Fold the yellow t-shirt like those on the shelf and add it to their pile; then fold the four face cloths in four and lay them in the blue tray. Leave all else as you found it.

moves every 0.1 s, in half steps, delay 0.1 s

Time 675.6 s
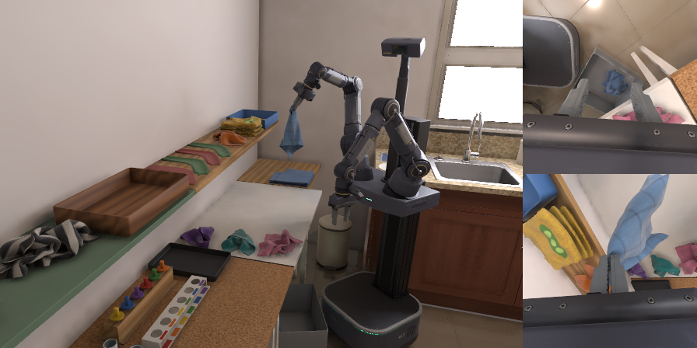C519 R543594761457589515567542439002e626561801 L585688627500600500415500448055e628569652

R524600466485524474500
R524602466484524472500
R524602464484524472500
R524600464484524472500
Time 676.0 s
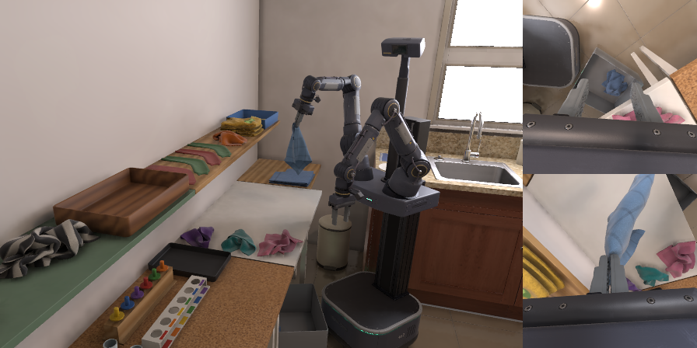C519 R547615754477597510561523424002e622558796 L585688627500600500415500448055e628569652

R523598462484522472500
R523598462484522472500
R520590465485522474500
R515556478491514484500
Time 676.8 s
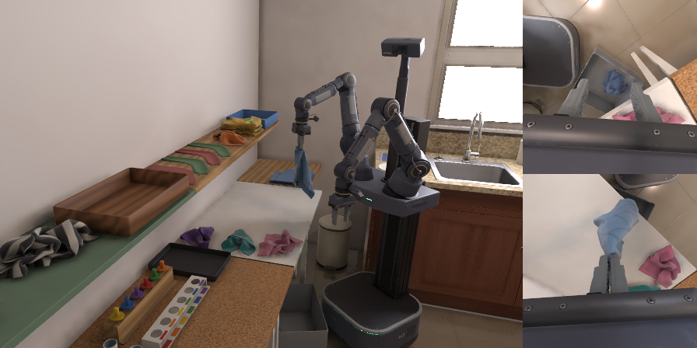C519 R552638745499600500548500412002e614556788 L585688627500600500415500448055e628569652

hold
R500498500
R498498501
hold
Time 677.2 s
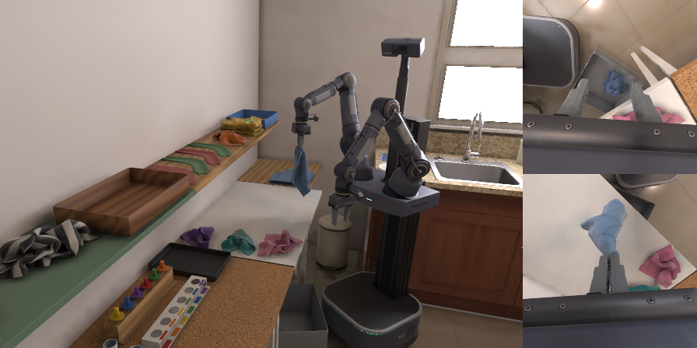C519 R551638745499600500548500412002e613556787 L585688627500600500415500448055e628569652

hold
hold
hold
hold
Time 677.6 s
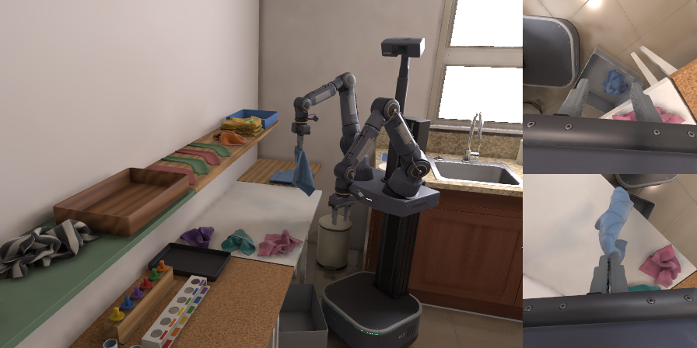C519 R551638745499600500548500412002e613555787 L585688627500600500415500448055e628569652

hold
hold
hold
hold
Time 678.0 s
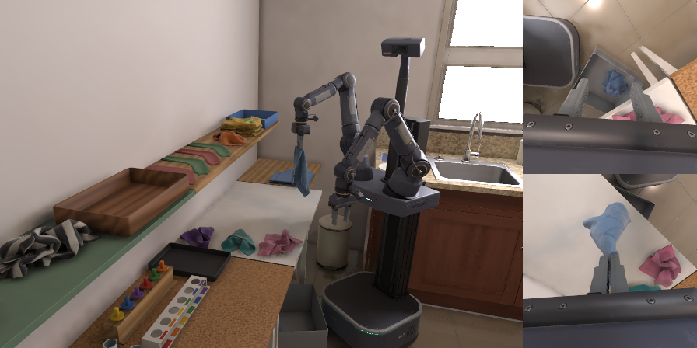C519 R551638745499600500548500412002e613555787 L585688627500600500415500448055e628569652

hold
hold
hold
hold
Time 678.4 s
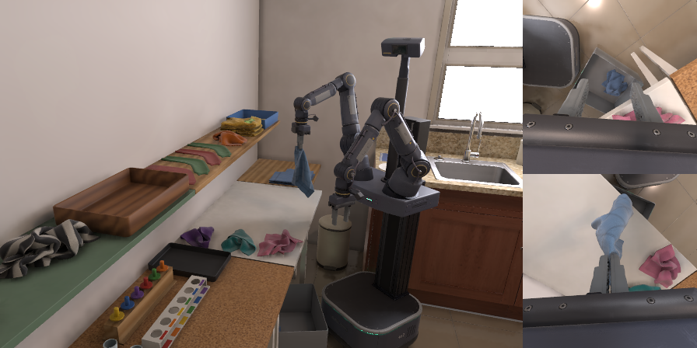C519 R551638745499600500548500412002e613555787 L585688627500600500415500448055e628569652

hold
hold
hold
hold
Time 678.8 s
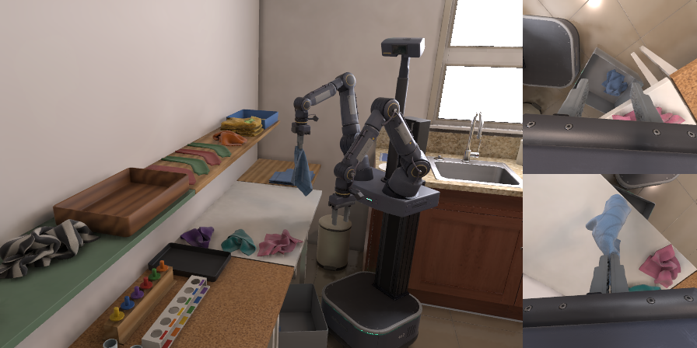C519 R551638745499600500548500412002e613555787 L585688627500600500415500448055e628569652

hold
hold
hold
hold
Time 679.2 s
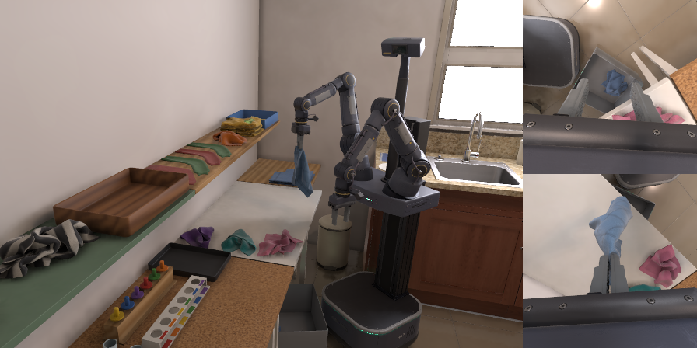C519 R551638745499600500548500412002e613555787 L585688627500600500415500448055e628569652

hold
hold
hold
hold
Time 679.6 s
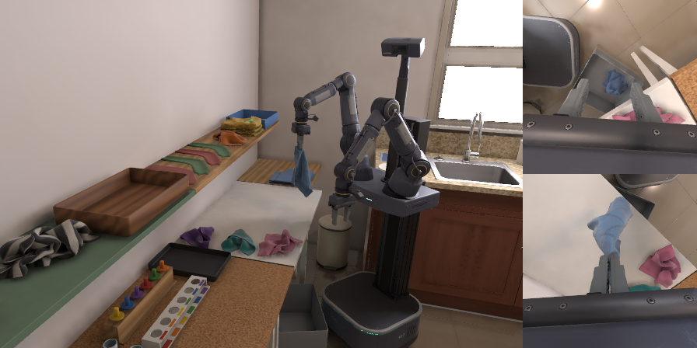C519 R551638745499600500548500412002e613555787 L585688627500600500415500448055e628569652

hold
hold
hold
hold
